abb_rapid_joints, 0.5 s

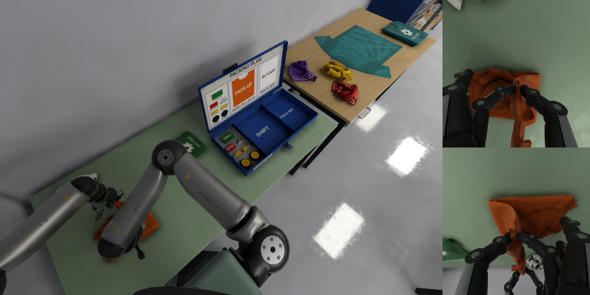R joints 110 -4 -110 112 -72 -8 115, 444 63 148, 34 -1 -94, 0 100 0, 2, tips 0 -13 144, 23 78 145, 0 7 145, -23 77 145. L joints 109 13 -121 86 -62 10 -106, 617 73 150, 18 0 -98, 0 -100 0, 4, tips 0 14 145, 23 -77 146, 0 -7 145, -23 -88 141. Torso joints 743. Base. Camera 119 -102 1053, 38 -36 -85, -66 -75 3
T_ROB_R: MoveAbsJ [109.6,-4.3,-110.0,111.6,-71.9,-7.8,115.0], vmax, fine, tool0;
T_ROB_R: g_MoveTo 2.5;
T_ROB_R: Set_thumb [0.0,-13.4,144.1];
T_ROB_R: Set_index [23.0,77.9,144.8];
T_ROB_R: Set_middle [0.0,6.7,144.6];
T_ROB_R: Set_ring [-23.0,77.5,145.4];
T_ROB_L: MoveAbsJ [109.4,13.1,-121.2,86.4,-61.6,10.4,-106.3], vmax, fine, tool0;
T_ROB_L: g_MoveTo 3.9;
T_ROB_L: Set_thumb [0.0,14.2,144.5];
T_ROB_L: Set_index [23.0,-77.1,145.7];
T_ROB_L: Set_middle [0.0,-7.4,144.5];
T_ROB_L: Set_ring [-23.0,-88.2,140.5];
Set_torso [742.7];
Set_base [0.0,0.0,0.0];

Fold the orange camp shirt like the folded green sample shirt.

T_ROB_R: MoveAbsJ [107.4,-6.9,-110.5,108.4,-70.5,-9.5,114.3], vmax, fine, tool0;
T_ROB_R: g_MoveTo 0.2;
T_ROB_R: Set_thumb [0.0,-6.9,141.6];
T_ROB_R: Set_index [23.0,77.6,145.1];
T_ROB_R: Set_middle [0.0,-0.8,141.7];
T_ROB_R: Set_ring [-23.0,77.4,145.5];
T_ROB_L: MoveAbsJ [108.6,15.0,-122.7,87.7,-60.9,8.7,-107.4], vmax, fine, tool0;
T_ROB_L: g_MoveTo 0.0;
T_ROB_L: Set_thumb [0.0,6.4,141.4];
T_ROB_L: Set_index [23.0,-77.0,145.7];
T_ROB_L: Set_middle [0.0,1.7,140.5];
T_ROB_L: Set_ring [-23.0,-89.3,140.0];
Set_base [0.0,-0.2,0.0];
